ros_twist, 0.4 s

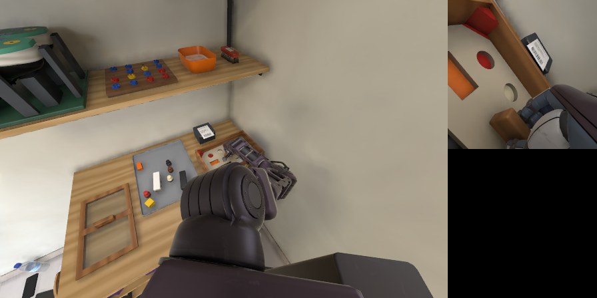R 94 -640 76, -16 -15 -97, 62 -78 2, 12, tips 13 26 105, 20 51 105, 5 50 106, -9 36 47, -18 35 42. Base. Head -83 49. Camera 58 -82 753, 8 -65 -75, -99 -12 0

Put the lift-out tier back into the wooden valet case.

twist: {linear: {x: 0.000, y: 0.000, z: 0.000}, angular: {x: 0.00, y: 0.00, z: 0.00}}
gripper: {position: 0.032}
thumb: {thumb_x: -0.001, thumb_y: -0.043, thumb_z: 0.003}
index: {index_x: 0.000, index_y: 0.037, index_z: 0.003}
middle: {middle_x: 0.000, middle_y: 0.037, middle_z: 0.003}
ring: {ring_x: 0.001, ring_y: -0.001, ring_z: 0.009}
little: {little_x: -0.001, little_y: -0.002, little_z: 0.007}
cmd_vel: {linear: {x: 0.000, y: 0.000}, angular: {z: 0.000}}
head: {pan: 0.00, tilt: 0.00}
